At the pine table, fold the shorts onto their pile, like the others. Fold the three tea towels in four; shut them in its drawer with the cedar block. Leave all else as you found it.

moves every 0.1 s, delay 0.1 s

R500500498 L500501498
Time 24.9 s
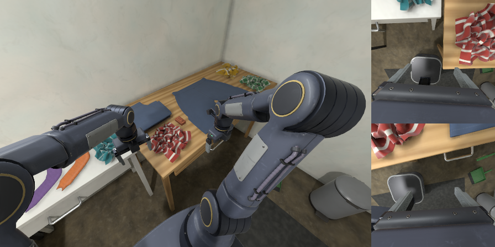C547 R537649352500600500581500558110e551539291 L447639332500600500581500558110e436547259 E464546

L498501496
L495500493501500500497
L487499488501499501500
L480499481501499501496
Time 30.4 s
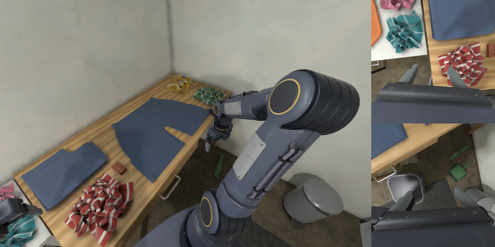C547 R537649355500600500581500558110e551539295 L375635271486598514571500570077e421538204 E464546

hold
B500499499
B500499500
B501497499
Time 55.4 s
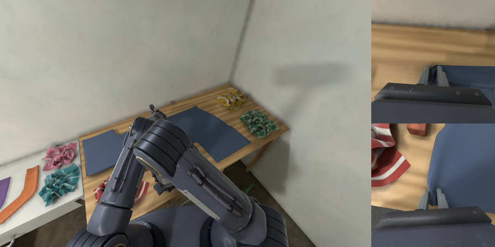C550 R472700311487598516572498569014e489566286 L446699422475580554590499544019e464604326 E494549

hold
L499504498499500501504
L499504498499500501504
R501505497499500501496 L499504497499500501514
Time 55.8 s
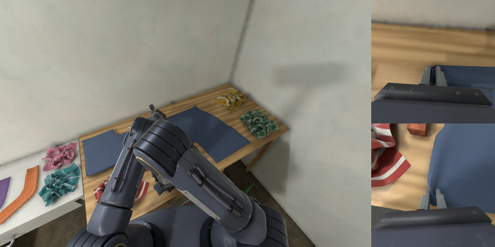C550 R472700311486598516572499569014e489566286 L446699422475581554590499544012e464604326 E494549

R501505497499500501490 L499504497499500501495
R501506497499500500495
R501506496499499500504
hold
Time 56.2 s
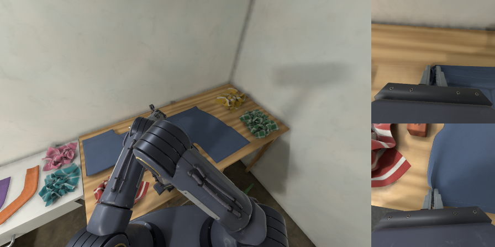C550 R472700312486598516572499569004e489566286 L446699422474581553590500544013e464604326 E494549

hold
hold
R502500500500500500500 L500500498500500500500
hold
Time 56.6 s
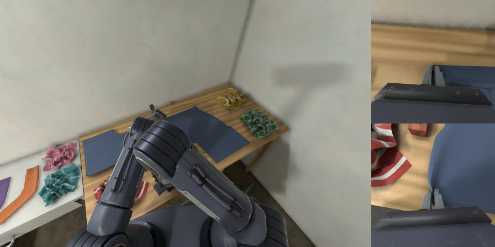C550 R472700311485598516572499570007e489566286 L446699422474581553590500544007e464604326 E494549

L501500499
hold
hold
hold
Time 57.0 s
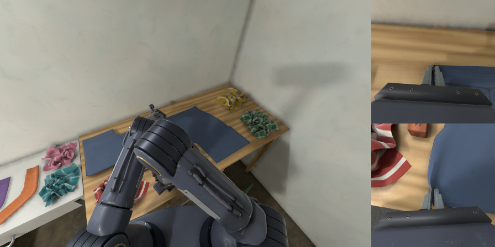C550 R472699312485598516572499570006e489565286 L447699422475581553590499544006e464603326 E494549

R502501498500500500495
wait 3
R501502498
hold
hold
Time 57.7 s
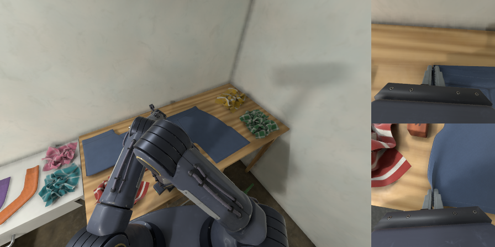C550 R472699311486598516572499570003e489565286 L447699422475581553590499544006e464603326 E494549

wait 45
R503498499 L501499499
R505494500500501500500 L502497499501501501500
R509487502499502500500 L504492500501502501500
R512481504498502499500 L506488501502503501500
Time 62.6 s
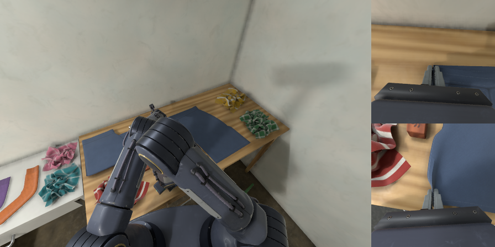C550 R474697312486598516573499569003e493563287 L447698422475580554590500543006e465602326 E494549

R515476506498502499500 L508485502502503501500
R517473507498503498500 L509485502502504501500
R518473508498503498500 L510484503502504501500
R519473509498503498500 L510484503502504501500
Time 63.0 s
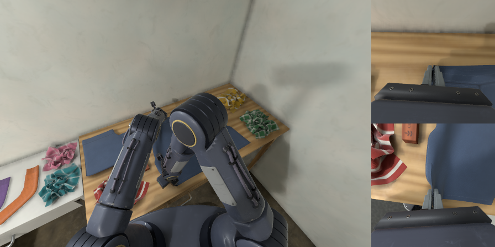C550 R480686315489598514575500566003e512554297 L450691423477579557593500538006e466598325 E494549

R521474510498503499500 L512485504502504501500
R522475509498503499500 L511487504502504501500
R523476510498503499500 L512487505503505501500
R524477511498503499500 L513487505503506501500
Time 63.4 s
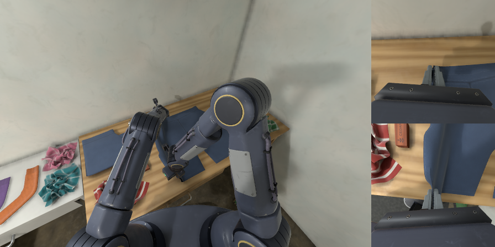C550 R488675320490599511578500563003e532549301 L454686425479577561595500532006e467595324 E494549

R524478512499504499500 L514487505503506501500
R524479512499504499500 L514488505503506501500
R525479513499503499500 L515488506503506501500
R526480513499503499500 L515489506503506501500
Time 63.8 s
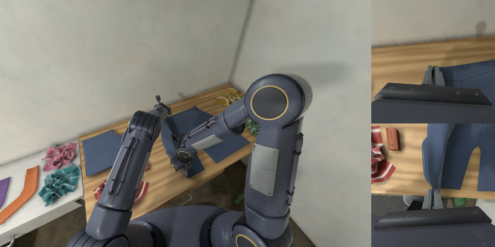C550 R497666325492599510581501559003e547545299 L460681428484574565597500524006e468593323 E494549

R527481513499503499500 L516489507503505500500
R526482513499503499500 L516490506503505500500
R527483514500503500500 L516490507502505501500
R527483514500504500500 L517490507502506501500
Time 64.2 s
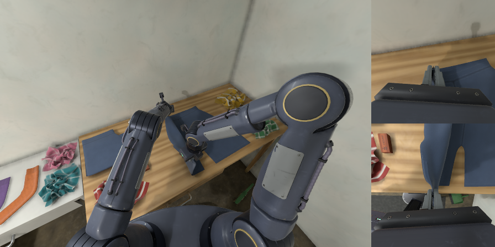C550 R508658331493599509583501556003e558543294 L466677431488572569599500517006e468593323 E494549

R528484514499504499500 L517491507503506501500
R528485514499503499500 L517492507503506500500
R529486515499503499500 L519493507503505500500
R530487515500503499500 L518493508502505501500
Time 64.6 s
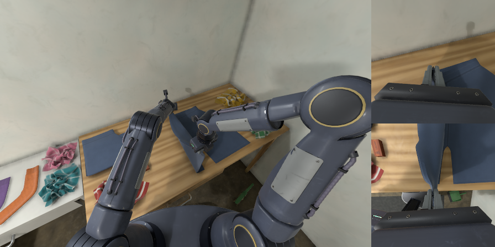C550 R519652337494600508585501552003e566542289 L472673435494569572600500509006e467594323 E494549

R528489513500503499500 L518494507502505501500
R524491511500502500500 L514496505502504500500
R517494508499502500500 L511497503502503500500
R512497505 L508498501
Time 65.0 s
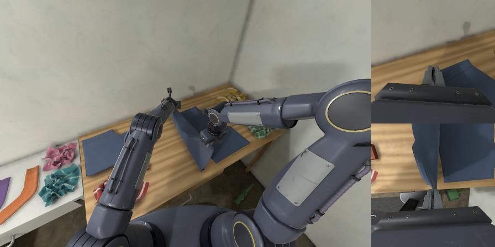C550 R528648342495600508587501549003e570542286 L478671438497567574600500503006e467597324 E494549

R506499502 L504499500501501500500
hold
hold
hold
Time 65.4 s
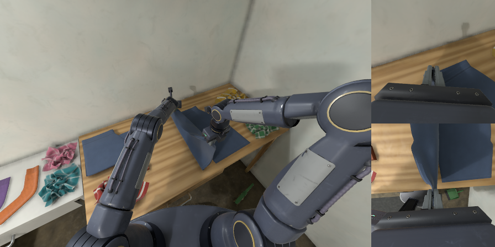C550 R529648343495600507587500549003e570542286 L479671439498567574600500503006e468597324 E494549

hold
hold
hold
hold
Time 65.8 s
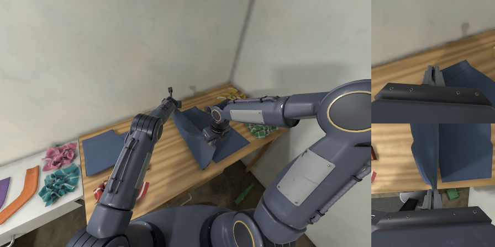C550 R529648343495600507587500549003e570542286 L479671439498567574600500502006e467597324 E494549

hold
hold
hold
hold
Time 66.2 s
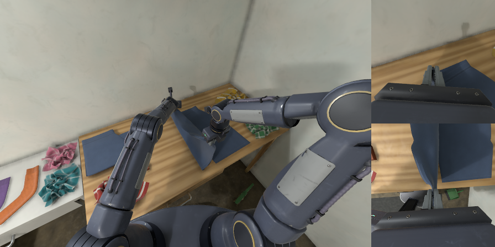C550 R529648343495600507587500549003e570542286 L479671439498567574600500502006e467597324 E494549

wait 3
R500500498 L500500497
R499500498 L498500496 B501499499
R497500497 L496499495 B502497498
R496500497 L495499495 B503496497
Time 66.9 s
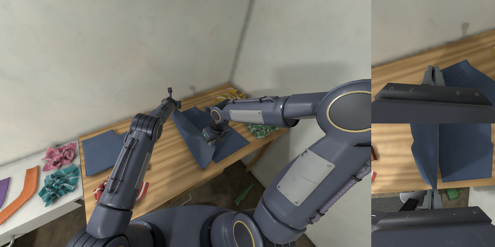C550 R529648343495600507587500549003e570542286 L478671438498567574600500502006e467596324 E494549

R495500496500499500500 L492500494500499501500 B503495496
R493500495 L489499493 B503494496
R491500494 L488499492500499500500 B504493495
R489500494500499500500 L486499491 B505492494
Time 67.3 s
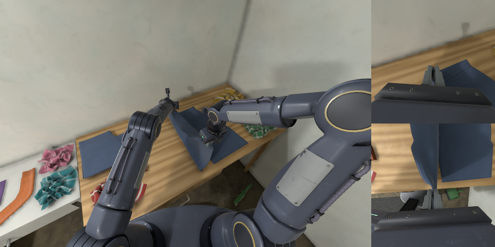C550 R525648341496600507587500550003e569542287 L473671436497567574600500504006e466593323 E494549

R489500494 L484500491500499500500 B506491494
R487500493500499500500 L482501490500498500500 B506490494
R486500492500498500500 L481499489 B507489492
R485500491 L480500488500499501500 B507489491
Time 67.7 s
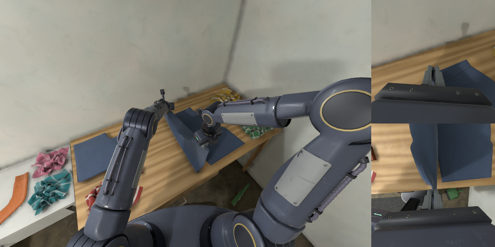C550 R519648339496600507586500552003e566542288 L465671433496567574600500506006e464588322 E494549

R484500491500498501500 L478500488500498501500 B508488491
R482500490 L477501486500498500500 B508487491
R482500490500498500500 L476499485500498500500 B508486491
R482500489500498500500 L476500485500498500500 B508486491
